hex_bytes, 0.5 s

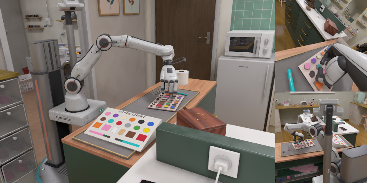R 207 502 1349, 0 100 0, -2 0 -100, 4, tips 25 48 155, 26 84 157, 9 62 105, -14 57 94, -31 55 84. Base. Camera 535, -1 33 95, 100 4 0

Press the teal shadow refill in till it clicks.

806800837800800800FFC7F88528028077A8805800800800800800800800800800800800800
